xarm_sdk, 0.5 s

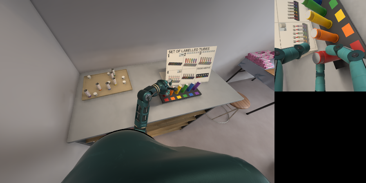R 426 -361 122, 25 -72 -65, -21 61 -76, 33, tips 0 -31 152, 18 10 153, -19 11 153. Base. Head -18 53. Camera 100 -23 641, 56 -19 -80, -32 -95 0
arm.set_servo_cartesian([426.3, -360.7, 122.4, -130.2, -0.1, -161.1])
arm.set_gripper_position(188)
arm.move_thumb(0.0, -31.4, 152.5)
arm.move_index(18.0, 10.4, 152.8)
arm.move_middle(-18.8, 10.9, 153.4)
base.move(0.0, 0.0, 0.0)
head.move(-18.4, 53.5)

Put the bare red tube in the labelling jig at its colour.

arm.set_servo_cartesian([425.8, -360.5, 107.3, -130.1, 0.0, -161.1])
arm.set_gripper_position(104)
arm.move_index(12.1, 7.0, 150.2)
arm.move_middle(-12.0, 6.9, 150.5)
